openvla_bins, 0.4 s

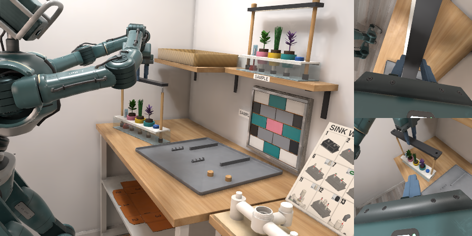R -168 -226 1411, -9 41 91, 100 3 9, 0. L -181 -204 1707, -6 97 24, 75 -12 66, 39. Base. Camera 517, 5 -97 -24

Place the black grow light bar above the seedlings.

128 128 128 128 128 128 0 127 135 130 128 128 128 69 128 128 128
